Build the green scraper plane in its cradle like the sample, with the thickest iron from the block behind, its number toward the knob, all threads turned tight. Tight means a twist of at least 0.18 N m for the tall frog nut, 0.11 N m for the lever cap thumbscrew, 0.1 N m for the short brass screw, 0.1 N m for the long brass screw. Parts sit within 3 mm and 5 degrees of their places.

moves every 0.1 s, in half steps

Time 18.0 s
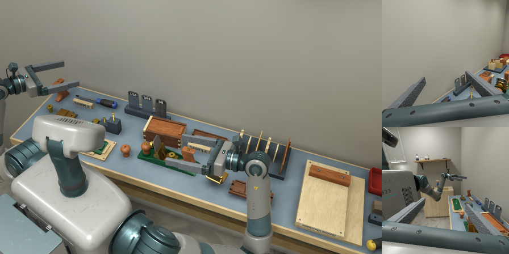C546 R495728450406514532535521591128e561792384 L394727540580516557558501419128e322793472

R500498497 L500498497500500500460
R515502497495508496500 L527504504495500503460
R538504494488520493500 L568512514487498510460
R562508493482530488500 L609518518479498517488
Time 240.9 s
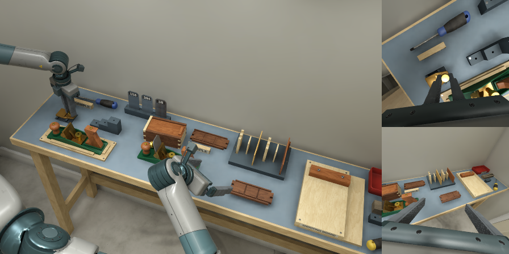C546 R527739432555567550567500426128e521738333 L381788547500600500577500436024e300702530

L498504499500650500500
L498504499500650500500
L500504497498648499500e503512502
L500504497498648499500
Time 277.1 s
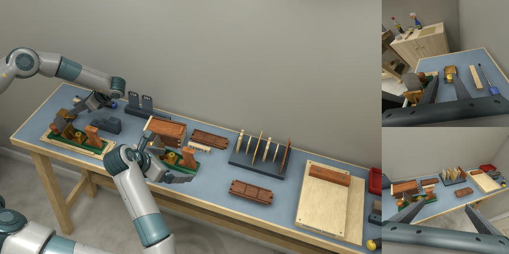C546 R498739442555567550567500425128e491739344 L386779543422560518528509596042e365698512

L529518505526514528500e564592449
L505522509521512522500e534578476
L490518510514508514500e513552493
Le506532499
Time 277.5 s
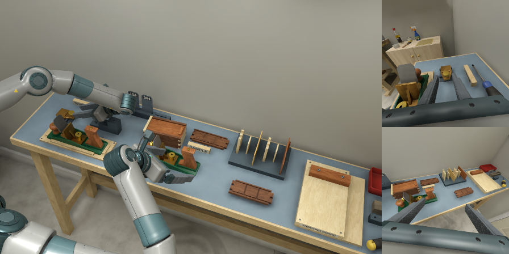C546 R498739442555567550567500426128e491739344 L390782544416546529533501594042e373710506

hold
hold
hold
hold
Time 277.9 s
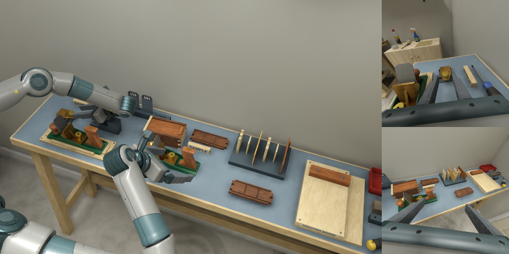C546 R498739442555567550567500426128e491739344 L389783545416544531535500594042e373712506

hold
hold
L494498501
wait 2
L496498499
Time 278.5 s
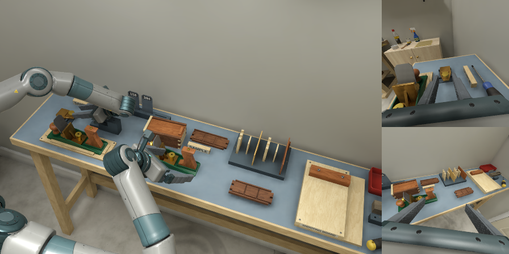C546 R498739442555567550567500426128e491739344 L389783545416544531535500594042e373711507

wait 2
L476510504
L457518512
L449522516
L455520515
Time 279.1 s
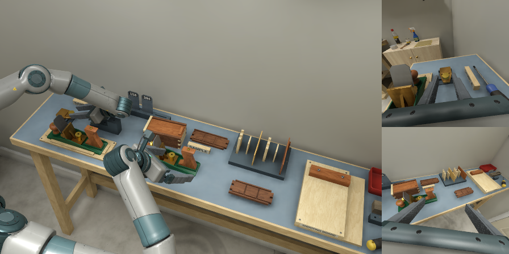C546 R498739442555567550567500426128e491739344 L384785546416544531535500594042e369710510

L466516511
L473512509
L481506505
hold
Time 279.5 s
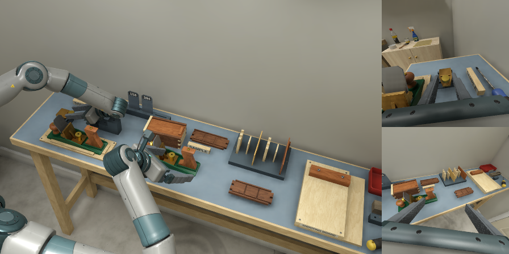C546 R498739442555567550567500426128e491739344 L380788548416544531535500594042e367710513

hold
L496498499500500500460
L496498499500500500460
L496498499500500500460
hold
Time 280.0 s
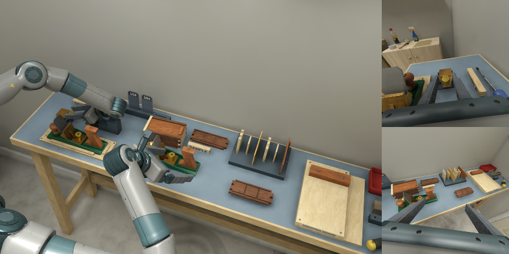C546 R498739442555567550567500426128e491739344 L379788548416544531535500594042e366710513

hold
L498500499500500500473
hold
hold
